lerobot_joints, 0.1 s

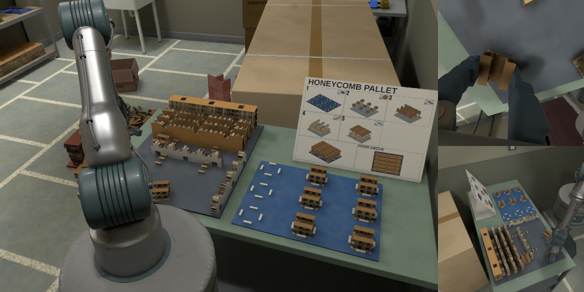R joints 18 48 109 0 22 -103, 516 -158 37, 0 0 -100, -100 9 0, 54. Torso joints 251. Base. Camera -543 114 872, 69 -43 -58, -56 -83 -5
{"j1.pos": 18.0, "j2.pos": 48.1, "j3.pos": 109.4, "j4.pos": 0.0, "j5.pos": 22.4, "j6.pos": -102.9, "grip.pos": 60, "t1.pos": 250.9, "forward.pos": 0.0, "left.pos": 0.0, "turn_left.pos": 0.0}

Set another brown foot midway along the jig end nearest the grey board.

{"j1.pos": 18.1, "j2.pos": 47.8, "j3.pos": 109.5, "j4.pos": 0.0, "j5.pos": 22.6, "j6.pos": -103.0, "grip.pos": 53, "t1.pos": 250.9, "forward.pos": 0.0, "left.pos": 0.0, "turn_left.pos": 0.0}
